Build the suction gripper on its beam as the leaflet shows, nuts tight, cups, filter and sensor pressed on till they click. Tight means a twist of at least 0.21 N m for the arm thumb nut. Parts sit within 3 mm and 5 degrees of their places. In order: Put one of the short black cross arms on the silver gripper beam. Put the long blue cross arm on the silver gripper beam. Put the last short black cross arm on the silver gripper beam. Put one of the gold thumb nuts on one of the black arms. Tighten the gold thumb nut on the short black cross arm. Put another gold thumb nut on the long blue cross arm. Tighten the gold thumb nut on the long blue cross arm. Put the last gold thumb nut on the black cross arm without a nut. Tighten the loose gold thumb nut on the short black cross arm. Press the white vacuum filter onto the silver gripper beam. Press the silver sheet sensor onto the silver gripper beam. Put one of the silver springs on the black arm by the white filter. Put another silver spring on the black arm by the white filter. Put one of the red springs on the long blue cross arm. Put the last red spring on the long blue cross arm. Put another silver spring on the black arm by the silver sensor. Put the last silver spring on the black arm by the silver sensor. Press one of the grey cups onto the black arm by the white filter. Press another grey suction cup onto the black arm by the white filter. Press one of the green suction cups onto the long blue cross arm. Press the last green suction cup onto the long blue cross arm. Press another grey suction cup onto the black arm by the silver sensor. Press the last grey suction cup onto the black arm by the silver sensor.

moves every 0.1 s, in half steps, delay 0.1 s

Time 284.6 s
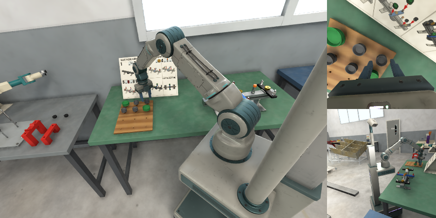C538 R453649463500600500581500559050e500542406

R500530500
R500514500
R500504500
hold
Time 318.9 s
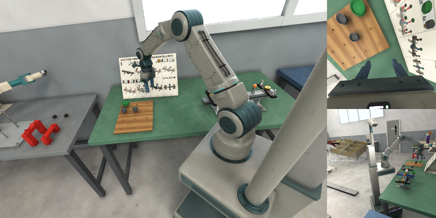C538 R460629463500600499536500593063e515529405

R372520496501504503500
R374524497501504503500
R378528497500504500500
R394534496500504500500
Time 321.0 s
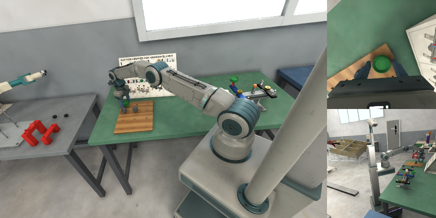C538 R416655462500600500541500591063e483576409

hold
R502500501500500500460
R502500501500500500460
R500500500500500500460
R500500500500500500490
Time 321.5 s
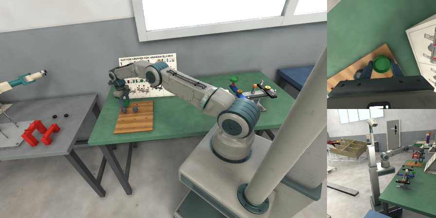C538 R416655462500600500541500591048e483576409

R500500500500500500490
R500500500500500500490
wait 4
R500482500
R503460499
R521438499
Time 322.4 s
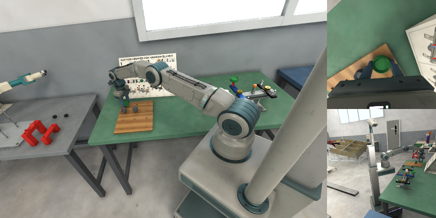C538 R416654462501600500541500591048e484575409

R545426500
R576428500
R602442497
R616456496
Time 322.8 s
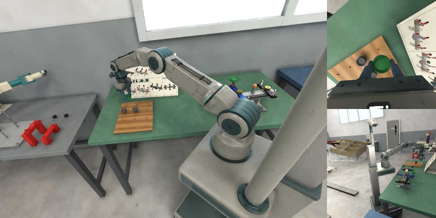C538 R425640462500600500541500591048e491557408

R622464494
R623472492
R622476489
R623478487
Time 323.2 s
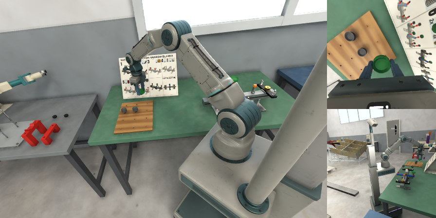C538 R447633461500600501541500591048e507534405

R623478487
R623478486
R623480483
R622480480
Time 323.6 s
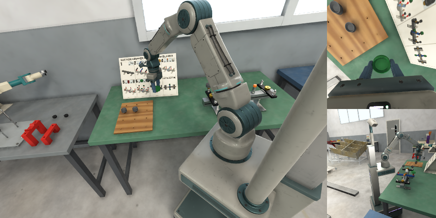C538 R477627458500600500541500591048e523521399

R620478479
R621478478
R620478475
R621478473
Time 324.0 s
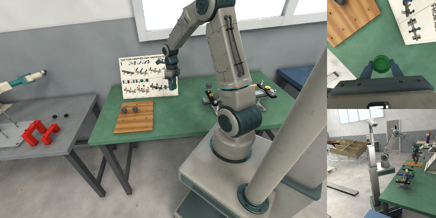C538 R503623453500600500541500591048e537511391

R619480472
R618480470
R619478468
R620478466
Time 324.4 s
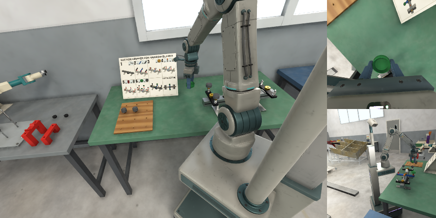C538 R529619447500600500541500591048e548505380

R618480465
R617480462
R616480460
R617484458
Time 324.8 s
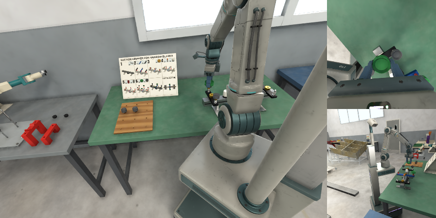C538 R555614439500600500541500591048e555502369

R615490457
R615498457
R609510456
R593526462
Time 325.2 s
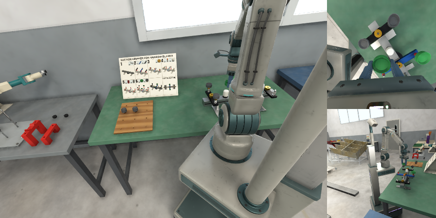C538 R577612431500600500541500591048e558501362

R571538470
R542540483
R518536491
R505520498
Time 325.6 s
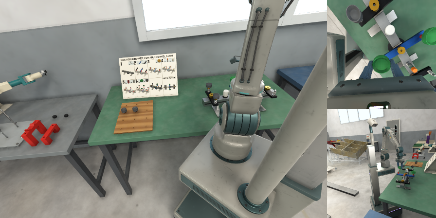C538 R595618423500600500541500591048e562501366

hold
R500500500
hold
hold
hold
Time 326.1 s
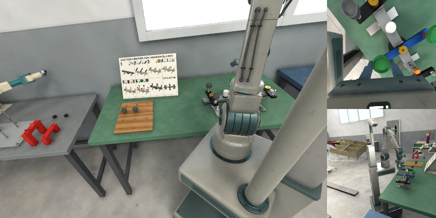C538 R596621423500600500541500591048e562502368

R503500499
R506500496
R509500496
R511500496
R511500496
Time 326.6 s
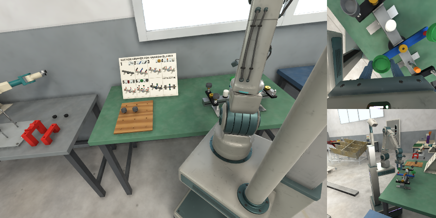C538 R597621422500600500541500591048e563502368

R512502495
R510502494
R509502496
R509502496
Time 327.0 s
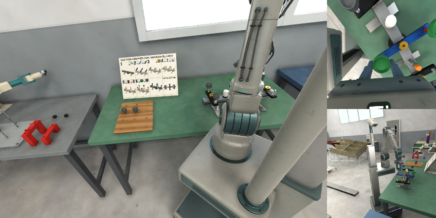C538 R599622421500600500541500591048e563502368

R509502496
R506506496
R503510499
R500512500
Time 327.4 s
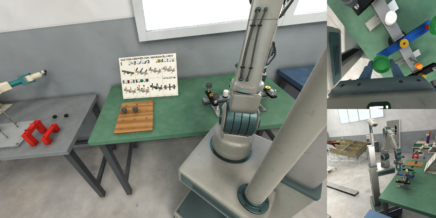C538 R601623420500600500541500591048e564502369

R500512500
R500512500
R500510500
R500510500
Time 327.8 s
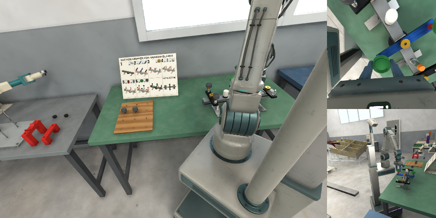C538 R601626420500600500541500591048e565503371

R500512500
R500514500
R500500500
hold
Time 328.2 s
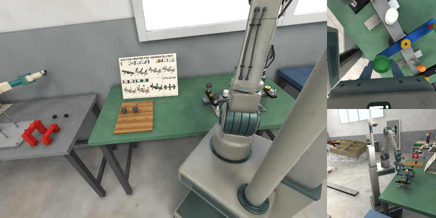C538 R601626420500600500541500591048e565503372

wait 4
R500498500
R500496500
hold
hold
hold
R500500500
hold
hold
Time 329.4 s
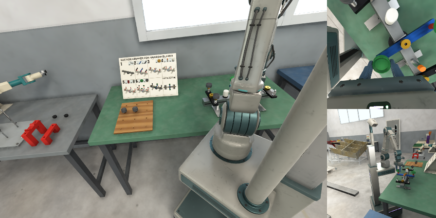C538 R601626420500600500541500591048e565503372

hold
R500500500500500500515
hold
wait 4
R500480500
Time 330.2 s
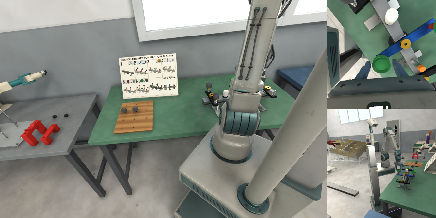C538 R601626420500600500541500591063e565503372

R497458501
R485442504
R467440513
R436452526
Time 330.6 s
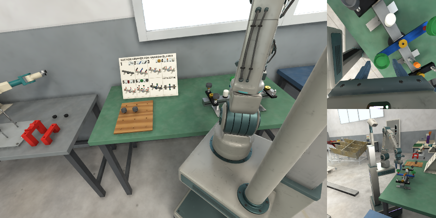C538 R600618421500600500541500591063e562501366

R405468533
R387486538
R383498538
R381508537
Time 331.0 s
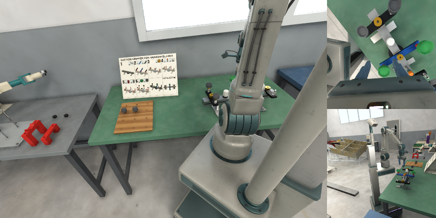C538 R582611427501600500541500591063e558500360

R381514537
R380516534
R380516530
R379516527
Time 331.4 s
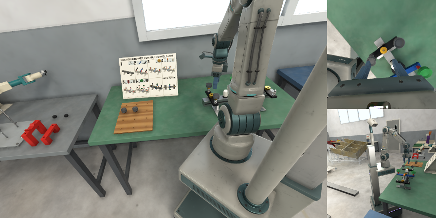C538 R556613435501600500541500591063e555501365

R377516526
R378516524
R378516520
R377516517
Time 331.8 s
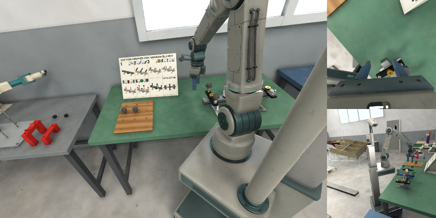C538 R533616440501600500541500591063e549503374

R378516515
R377516513
R378514511
R377514510
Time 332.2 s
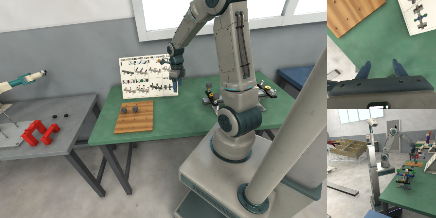C538 R504620444501600500541500591063e539508384

R376516507
R377518504
R378520502
R379522500
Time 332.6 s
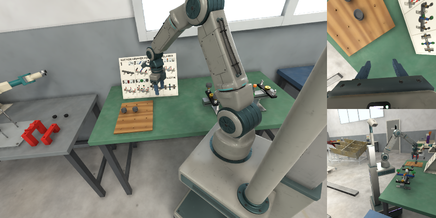C538 R477624445501600500541500591063e525515392

R380528498
R384536496
R391544495
R411552494
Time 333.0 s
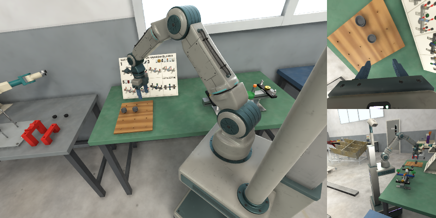C538 R451630445501600500541500591063e509526397

R436556495
R463550497
R485538499
R496520500
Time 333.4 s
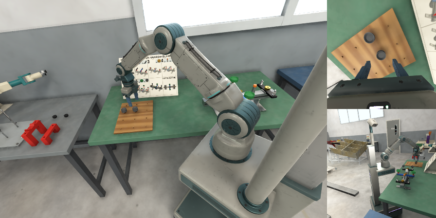C538 R437640444501600500541500591063e498538400

hold
hold
hold
hold
R501512503499500502487
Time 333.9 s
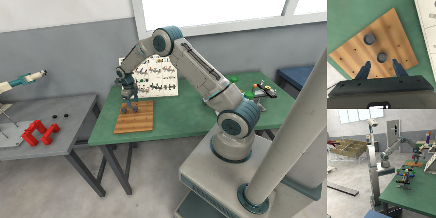C538 R436644444501600500541500591063e497539400

R501526503
R502540501
R500546500
R500542500
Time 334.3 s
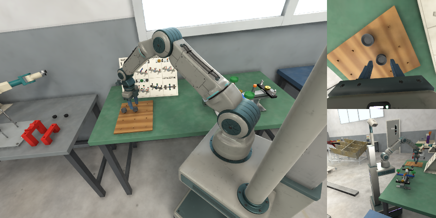C538 R436648444500600500541500591050e496541402

R500530500
R501516498
hold
R500500500
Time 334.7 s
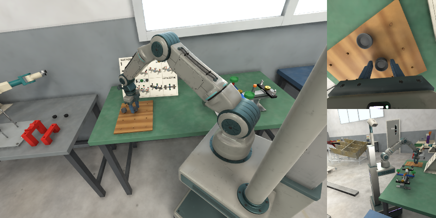C538 R436655444500600500541500591050e494545403

hold
R500500500500500500460
R500500500500500500460
R500500500500500500464
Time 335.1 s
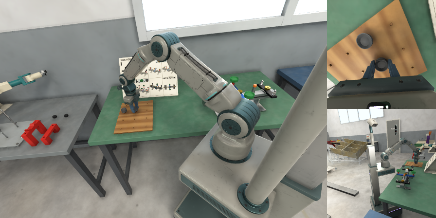C538 R436655444500600500541500591035e494545403

hold
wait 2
R500480500
R504458502
R518432504
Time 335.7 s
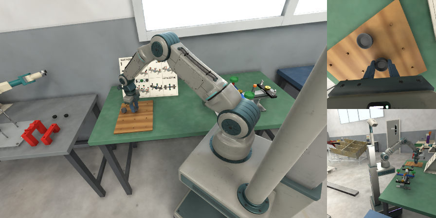C538 R436655444500600500541500591034e495544403

R538416510
R566414520
R592426526
R608442530
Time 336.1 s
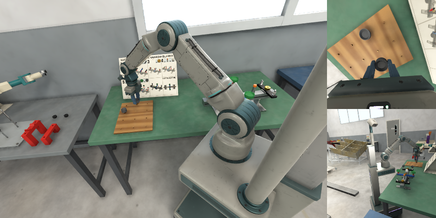C538 R441640445499600500541500591034e503533400

R614454530
R619464530
R622470530
R623476528
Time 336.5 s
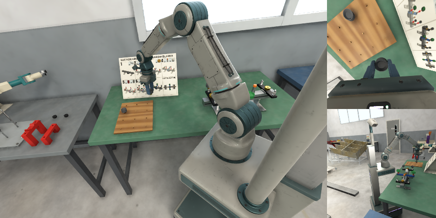C538 R468627453499600500541500591034e520521398

R623480526
R624482524
R625482522
R624484520
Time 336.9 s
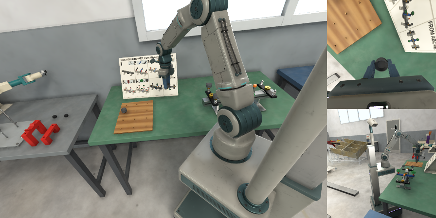C538 R495623458499600500541500591034e533515396

R624486520
R625486518
R626486516
R627486514501500498500
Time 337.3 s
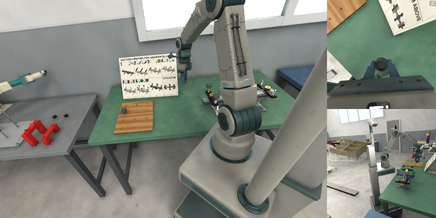C538 R522619462499600500541501591034e545511393

R626486512
R627486510
R627486510
R625486509
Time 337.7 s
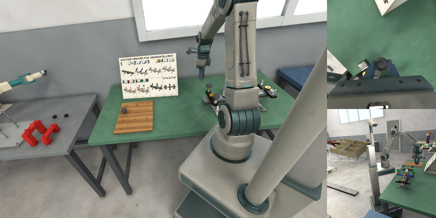C538 R549616465500600500541500591034e554509391

R627484505
R626484503
R627486501
R627488501
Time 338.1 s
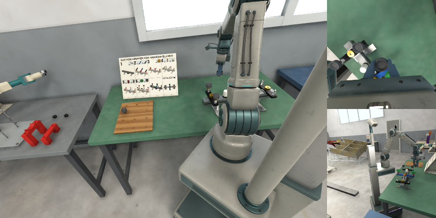C538 R576613466499600500541500591034e562510391

R628488499e551514510
R627490496
R628496495
R625506496
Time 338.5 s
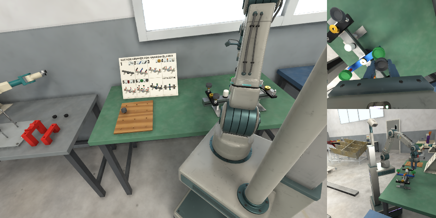C538 R604611466499600500541500591034e573513393

R622516494
R602530493
R577540494
R545542496499500497500
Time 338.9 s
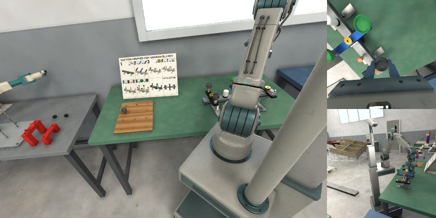C538 R629614464499600500541500591034e584519398

R520538496
R504522500
hold
hold
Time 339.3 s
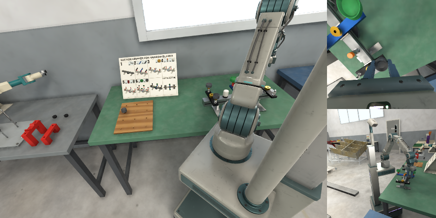C538 R636622464500600500541500591034e589523401

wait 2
R503500499
R506500496
R510500494
R512502495
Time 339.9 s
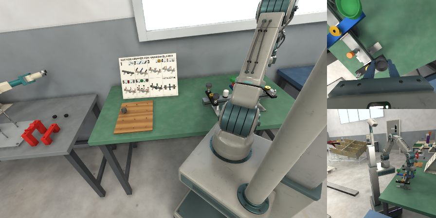C538 R636622464500600500541500591034e589523401

R512502495
R509502496
R509502496
R508506497
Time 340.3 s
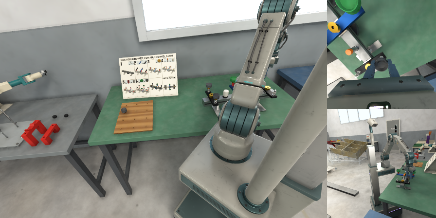C538 R638622463500600500541500591034e590523401

R505510498
R501510498
R498510499
R500510500
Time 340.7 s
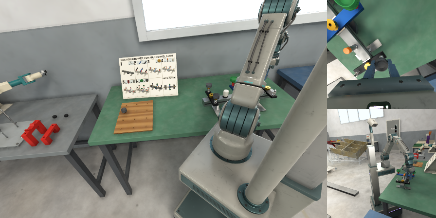C538 R640624462500600500541500591034e591524401

R500512500
R500512500
R498512499
R500512500
